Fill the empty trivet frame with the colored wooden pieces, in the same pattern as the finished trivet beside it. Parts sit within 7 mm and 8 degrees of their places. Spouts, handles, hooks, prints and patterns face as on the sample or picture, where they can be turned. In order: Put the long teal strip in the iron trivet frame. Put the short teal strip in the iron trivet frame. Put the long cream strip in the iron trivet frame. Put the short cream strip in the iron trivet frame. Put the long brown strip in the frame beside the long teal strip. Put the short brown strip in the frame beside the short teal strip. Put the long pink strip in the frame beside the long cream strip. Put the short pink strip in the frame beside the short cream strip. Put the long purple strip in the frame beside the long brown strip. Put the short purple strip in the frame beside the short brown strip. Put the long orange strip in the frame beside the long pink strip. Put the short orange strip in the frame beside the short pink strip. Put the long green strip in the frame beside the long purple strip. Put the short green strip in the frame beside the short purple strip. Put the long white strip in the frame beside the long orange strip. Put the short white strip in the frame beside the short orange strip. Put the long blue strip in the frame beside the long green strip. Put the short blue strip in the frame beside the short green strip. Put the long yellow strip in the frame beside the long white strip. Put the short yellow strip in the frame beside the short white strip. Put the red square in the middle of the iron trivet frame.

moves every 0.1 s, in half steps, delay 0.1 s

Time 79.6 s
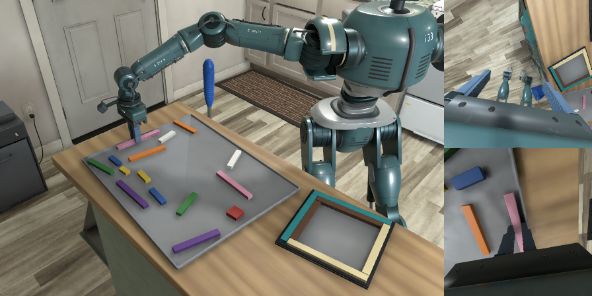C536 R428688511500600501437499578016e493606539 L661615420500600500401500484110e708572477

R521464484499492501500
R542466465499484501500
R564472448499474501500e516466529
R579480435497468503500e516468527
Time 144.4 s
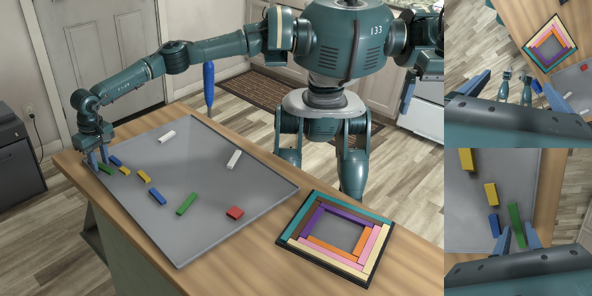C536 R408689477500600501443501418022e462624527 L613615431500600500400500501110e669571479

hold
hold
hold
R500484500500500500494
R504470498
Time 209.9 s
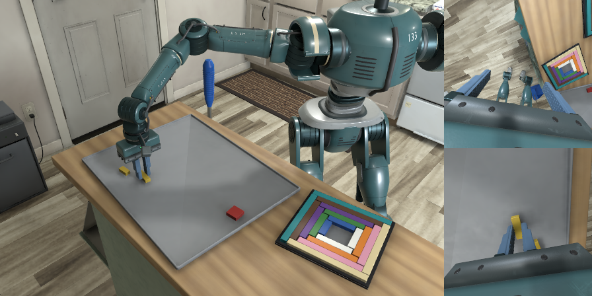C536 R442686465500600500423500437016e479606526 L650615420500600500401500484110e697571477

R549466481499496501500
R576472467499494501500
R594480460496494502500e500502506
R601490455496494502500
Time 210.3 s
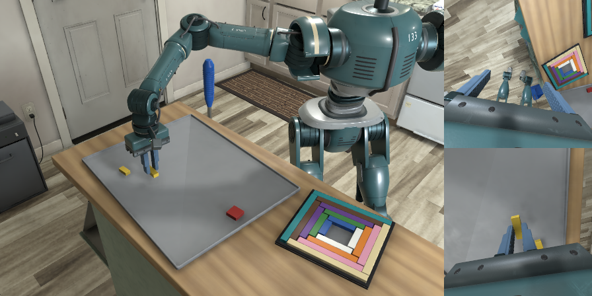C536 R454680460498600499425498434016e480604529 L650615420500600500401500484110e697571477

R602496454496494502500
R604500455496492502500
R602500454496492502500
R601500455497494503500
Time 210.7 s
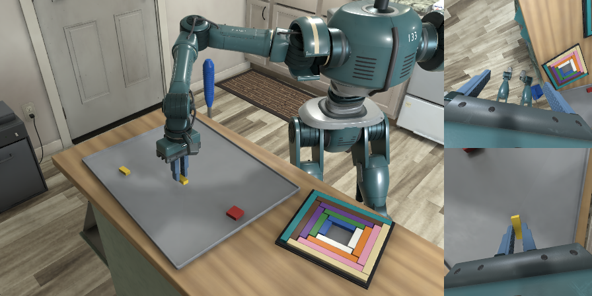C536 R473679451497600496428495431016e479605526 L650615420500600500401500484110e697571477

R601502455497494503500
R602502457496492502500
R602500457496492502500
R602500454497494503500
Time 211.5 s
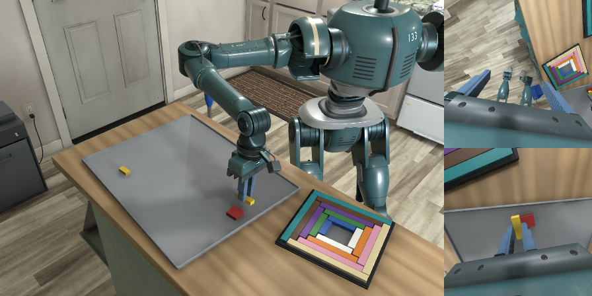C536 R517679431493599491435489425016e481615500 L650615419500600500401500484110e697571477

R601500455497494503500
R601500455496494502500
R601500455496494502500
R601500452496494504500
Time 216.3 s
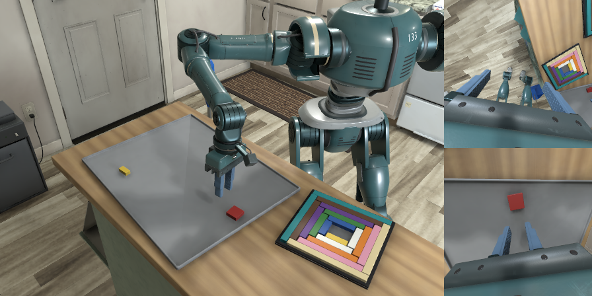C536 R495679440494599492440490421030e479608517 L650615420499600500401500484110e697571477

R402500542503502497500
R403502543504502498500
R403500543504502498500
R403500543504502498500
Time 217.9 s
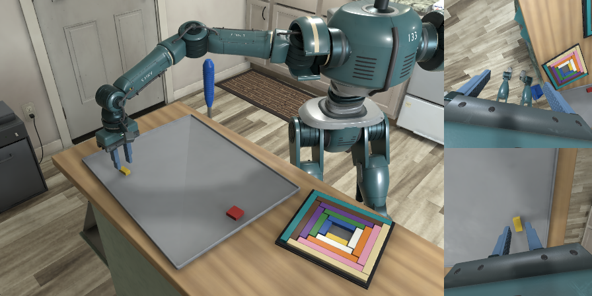C536 R427683471500600500435500424030e479608523 L650615420499600500401500484110e697571477

hold
hold
R500500500500502500500
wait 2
R499512501
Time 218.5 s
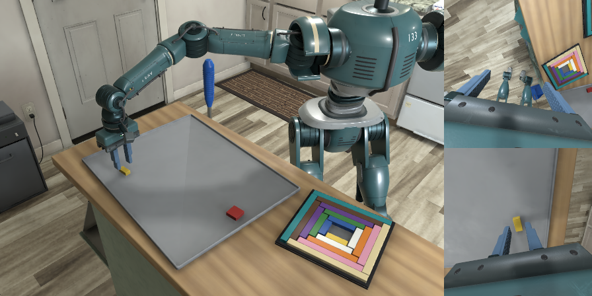C536 R427683471500600500435500424030e479608523 L650615420499600500401500484110e697571477

R497522503
R499526501
R499522501
R500512500
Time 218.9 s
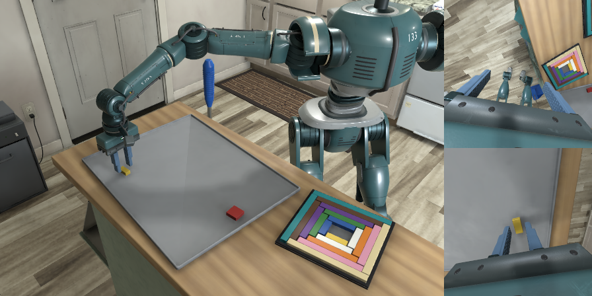C536 R427687472499600500435500424030e479609521 L650615420500600500401500484110e697571477

hold
hold
R500500500500500500480
hold
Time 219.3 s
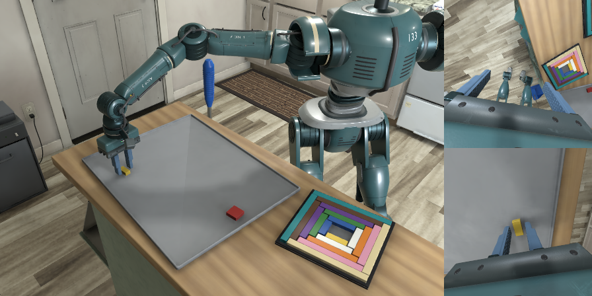C536 R427688472499600500435500424029e478609521 L650615420499600500401500484110e697571477

hold
hold
hold
hold
R500500500500500500494
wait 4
R500484500
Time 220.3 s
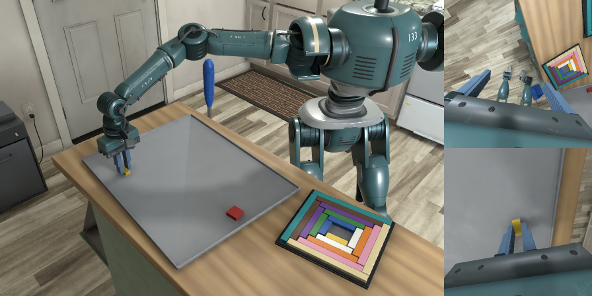C536 R427688472500600500435500424016e478609521 L650615420499600500401500484110e697571477

R504468498
R524464492501506499500
R548468482500514497500
R573474470498522496500e505488532
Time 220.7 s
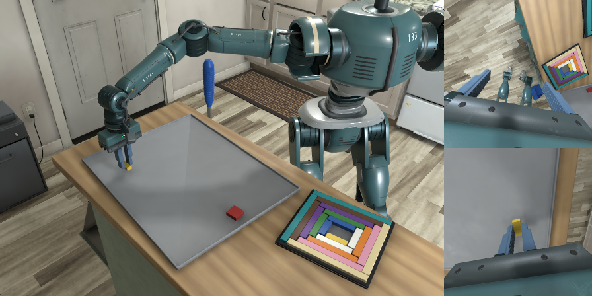C536 R432682470500600500431500428016e479606525 L650615420500600500401500484110e697571477

R593480464498526496500e505488530
R602488459498528496500e503492520
R604496458498528496500
R604500458497528494500
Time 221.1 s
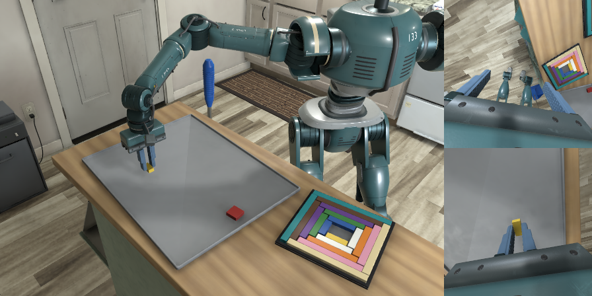C536 R452679461502600498418501442016e480604529 L650615420500600500401500484110e697571477

R602502459498530493500
R602500459498530493500
R602500459500528494500
R602500459500528494500
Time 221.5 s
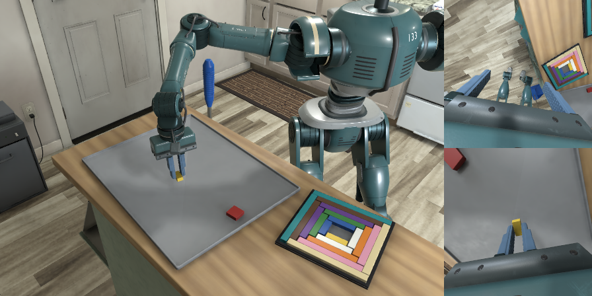C536 R474679452506600496408504461016e479604526 L650615420500600500401500484110e697571477

R602500459500530494500e496514469
R602500459500530494500e496518463
R600500460500528494500e496522460
R600500460500528494500
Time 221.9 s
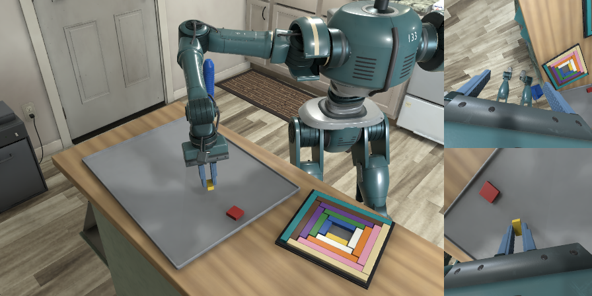C536 R496679443508600495402507481016e479607519 L650615420500600500401500484110e697571477

R602500459500528494500
R602500459500530494500
R602500459501530493500
R601500461501528493500
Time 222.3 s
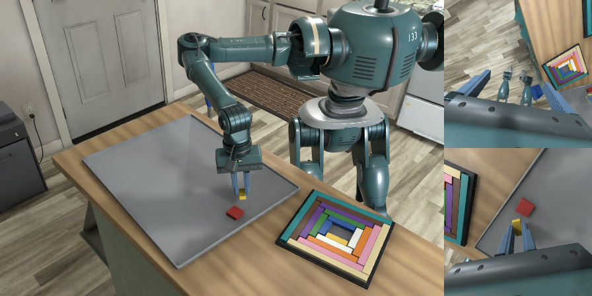C536 R518679434511599493401511502016e479613505 L650615420500600500401500484110e697571477

R602500459501528493500
R601500458501530493500
R601500458500530494500
R601498458501528493500
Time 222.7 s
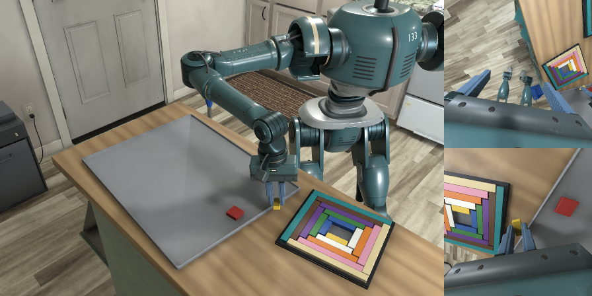C536 R537679426514599492403515520016e483618493 L650615420500600500401500484110e697571477

R600498460501528493500e542520421
R600500460501528493500
R600502460501528493500
R594510463501526493500
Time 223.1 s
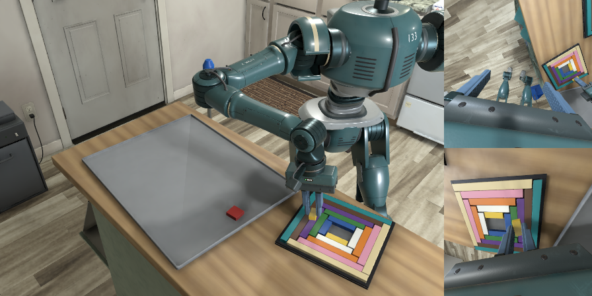C536 R561679416517598489412520542016e495624472 L650615420500600500401500484110e697571477

R583516466501522493500
R560518477501516496500
R538512486500512497500
R518506493
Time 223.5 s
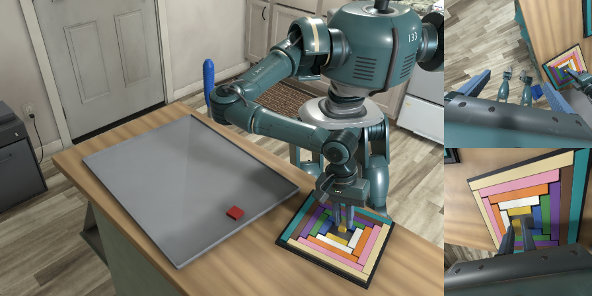C536 R575682411518598488418522554016e504628462 L650615419500600500401500484110e697571477

hold
hold
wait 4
R501508499
R501518496
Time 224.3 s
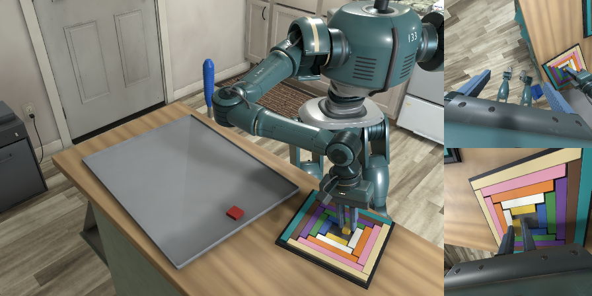C536 R575682410519597487419522554016e504628462 L650615420499600500401500484110e697571477

R501524496
R501524499499500499500
R504516498
R506508497
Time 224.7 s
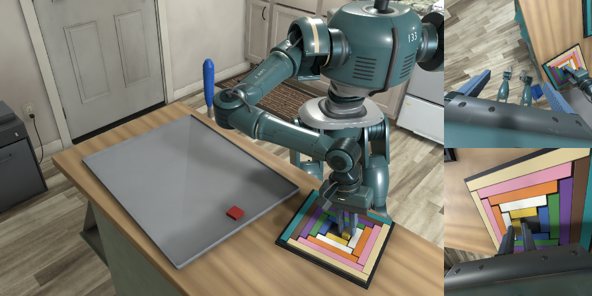C536 R576687410519597487419523554016e505630462 L650615420499600500401500484110e697571477

hold
R501502499500500500510
R501500499500500500508
hold
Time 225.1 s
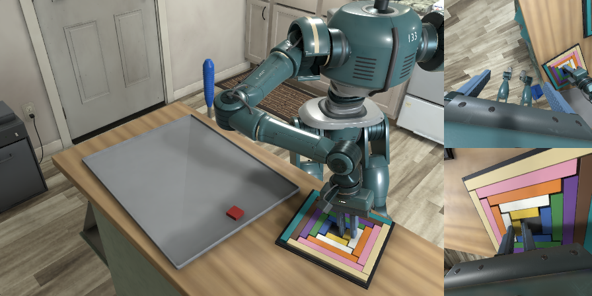C536 R576688409519597487419523554020e506631462 L650615420499600500401500484110e697571477

hold
hold
hold
R500488500
R496476502500500500523
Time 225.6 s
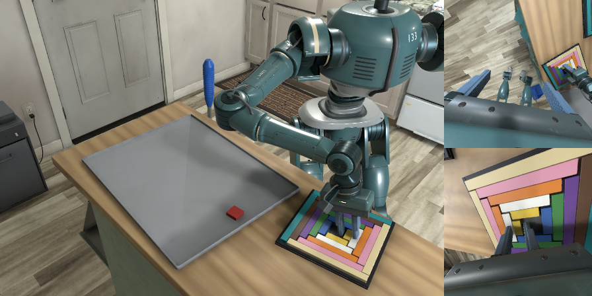C536 R577688409519597487419523554024e506630461 L650615420499600500401500484110e697571477

R478470506501502501500
R455470512504502504500
R430472519506504506500
R411476523504504507500
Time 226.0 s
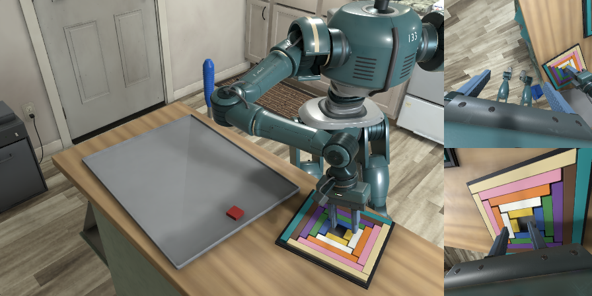C536 R570681411517598489419521555047e500627466 L650615420499600500401500484110e697571477

R403486526504504507500
R404496528506504508500
R404502528507504507500
R404500525507504507500
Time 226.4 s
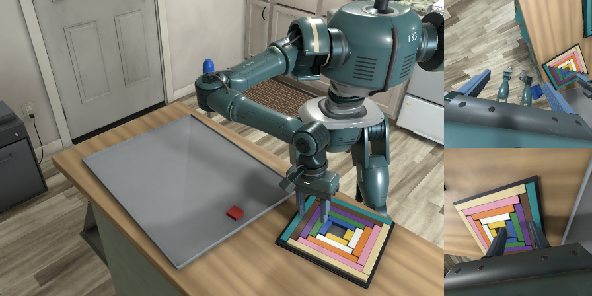C536 R550679417512599492420514559047e490623478 L650615420499600500401500484110e697571477

R404500525506504508500
R403502526506504508500
R403504526506506508500
R406506526506506508500
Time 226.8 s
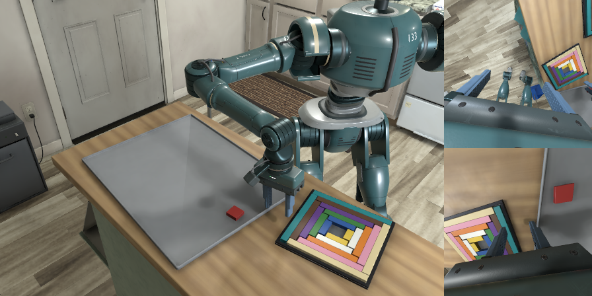C536 R529679423506600496422508562047e484619490 L650615420499600500401500484110e697571477

R413514525506504508500
R423520520504502507500
R442518514503502506500
R463512509502502504500
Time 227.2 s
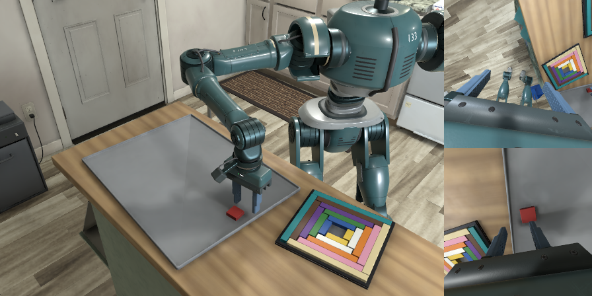C536 R511682428501600499423501564047e481617497 L650615420499600500401500484110e697571477

R485506505
hold
R500500500
hold
hold
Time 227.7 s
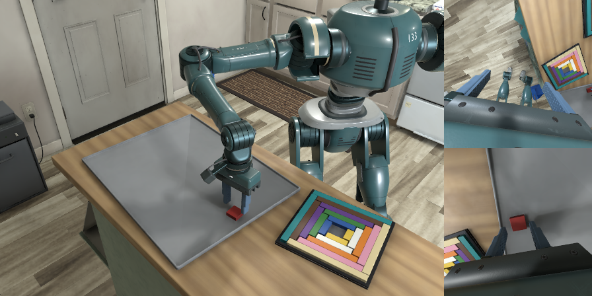C536 R508683429500600500424500564047e481616498 L650615420499600500401500484110e697571477

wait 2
R499510501
R497522500
R497526500
R500522500
hold
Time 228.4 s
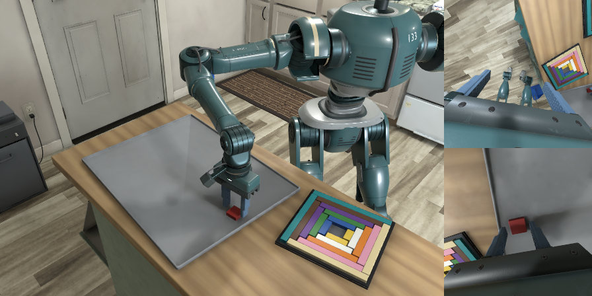C536 R508687429500600500424500564047e481617498 L650615420500600500401500484110e697571477

hold
R500500500
R500500500501500499480
hold
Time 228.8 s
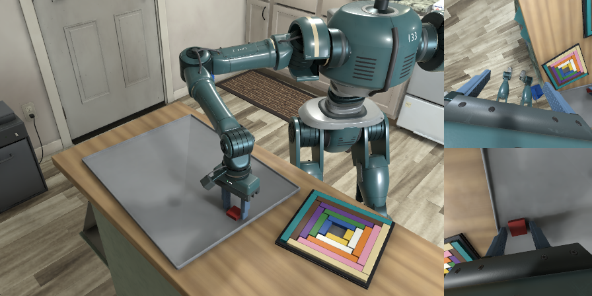C536 R508688429500600500424500564044e481617498 L650615420499600500401500484110e697571477

hold
hold
hold
hold
R500500500500500500493
R500500500500500500504
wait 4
R500486500
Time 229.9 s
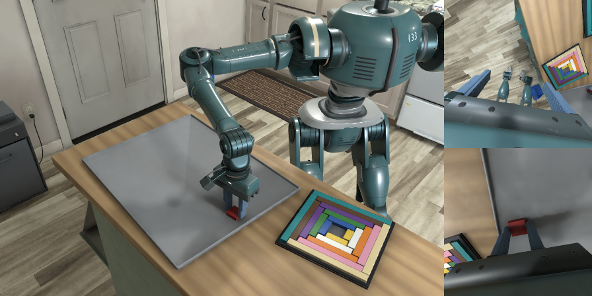C536 R508688429500600500424500564033e481617497 L650615420499600500401500484110e697571477

R504470498
R524464495500498500500
R549466489
R576474481501496501500e513510457
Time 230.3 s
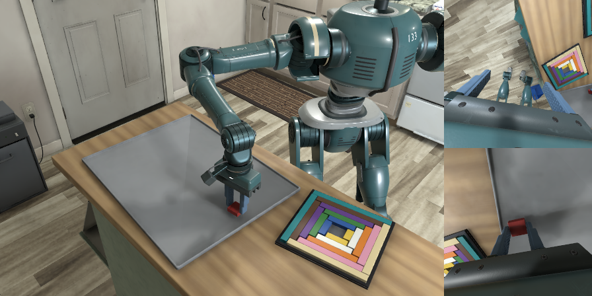C536 R511682428500600500423500564033e482617496 L650615420500600500401500484110e697571477

R593480478501494501500e523514441
R601490475500494500500e531514430
R604498475500496500500e535520431
R604500475500496500500e542522430
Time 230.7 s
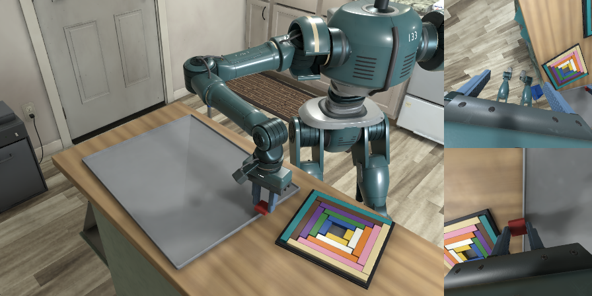C536 R528679424500600501421499561033e486619485 L650615420500600500401500484110e697571477

R603500476501494499500e548520430
R603500476499494499500e552514431
R603502476499496499500e559516432
R594510477500496500500
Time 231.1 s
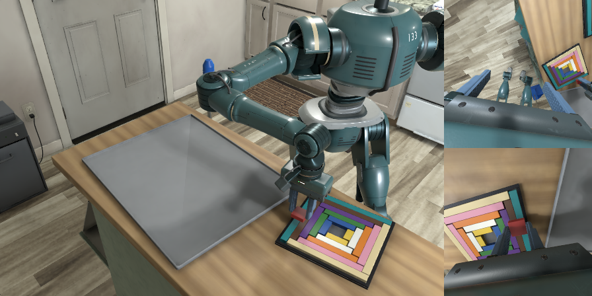C536 R553679418500600500419500558033e499624466 L650615419500600500401500484110e697571477

R583518480500496500500
R561518486500496500500
R539512491
R518506495
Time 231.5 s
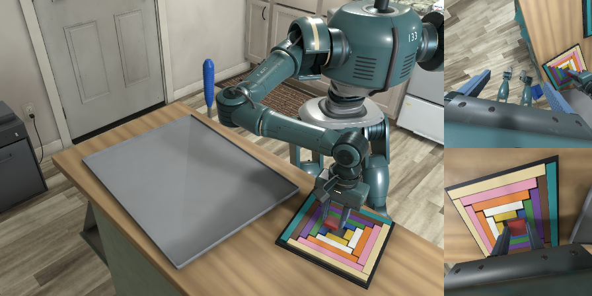C536 R569682414499600501417499556033e509628458 L650615419500600500401500484110e697571477

R506502500499500499500
hold
hold
hold
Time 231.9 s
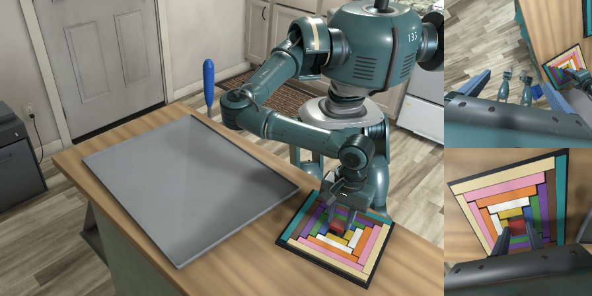C536 R571683413500600500417500556033e510628458 L650615420499600500401500484110e697571477

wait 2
R501508499
R501516499
R501520499
R500518500
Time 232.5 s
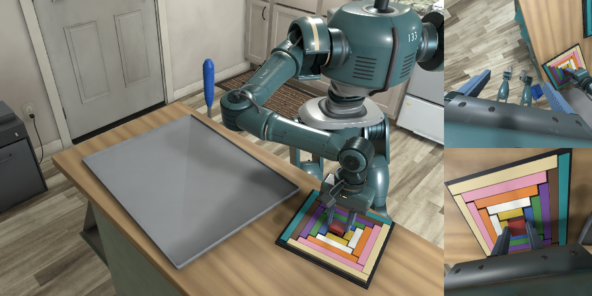C536 R571685413500600500417500556033e510629458 L650615420499600500401500484110e697571477

R500512500
R500506500
hold
R500502500500500500510
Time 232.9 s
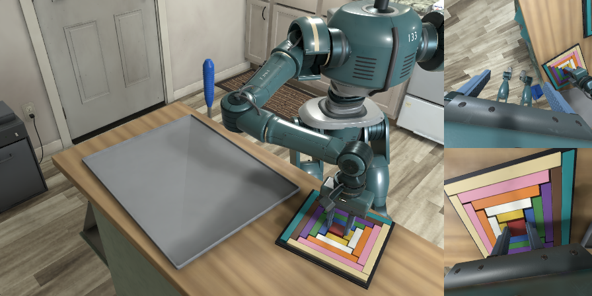C536 R571687413500600500417500556033e510630458 L650615420499600500401500484110e697571477

R500502500500500500508
hold
hold
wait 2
R500484500
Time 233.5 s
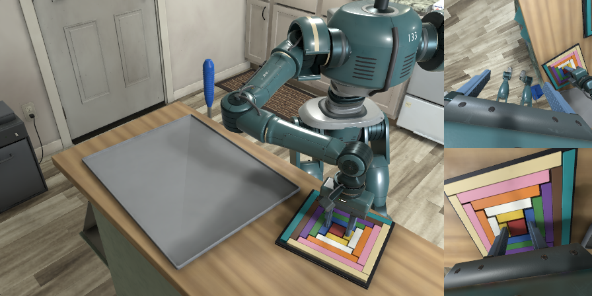C536 R571687413500600500417500556041e510630458 L650615420499600500401500484110e697571477

R500468503500498500538
R507464515500492500500
R516466535500486500500
R525466555500476500500
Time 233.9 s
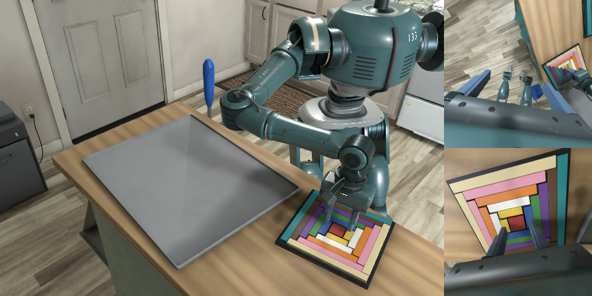C536 R572681415500600500415500552055e509627458 L650615420500600500401500484110e697571477

R531466569500470500500
R534468574500468500500
R536468576501468501500
R534468574501466501500
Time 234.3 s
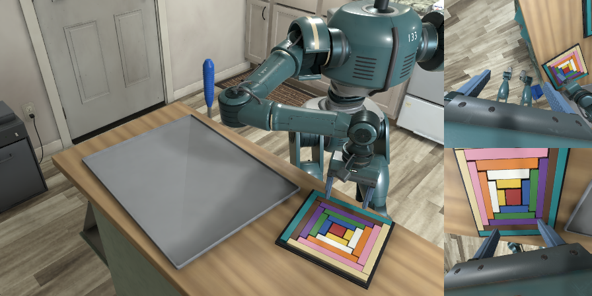C536 R579674430500600500405500533079e509626457 L650615420499600500401500484110e697571477

R534468574501466499500
R534468574501466499500
R534470574500468500500e524484481
R531478569500470500500
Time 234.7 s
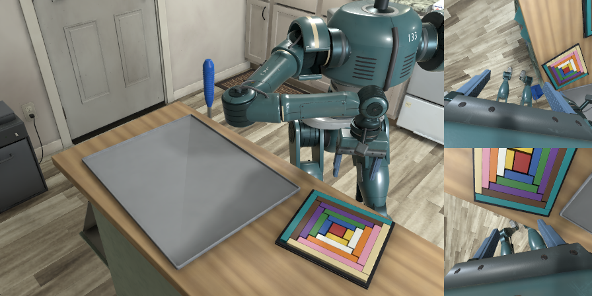C536 R586667446500600500400500508079e513623454 L650615420500600500401500484110e697571477

R528486560500474500500
R521494545503480500500
R513498527503488500500
R507500513500494500500
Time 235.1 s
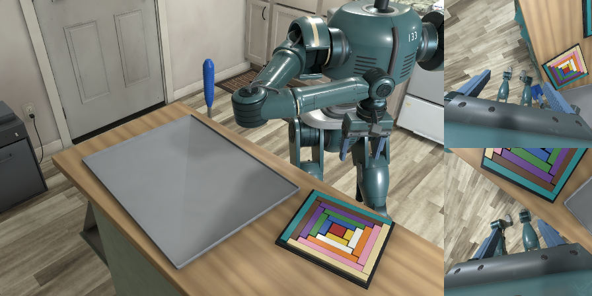C536 R592665457500600500400500491079e518623451 L650615420500600500401500484110e697571477

hold
hold
hold
hold
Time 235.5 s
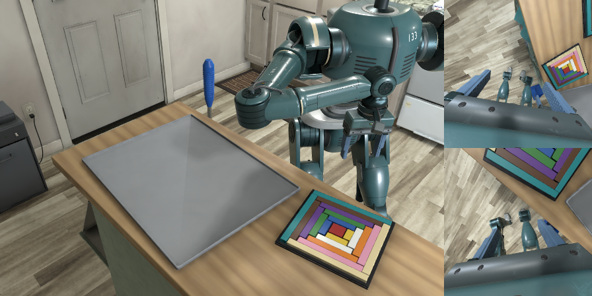C536 R592665458500600500401500489079e519623451 L650615420500600500401500484110e697571477

hold
hold
hold
hold
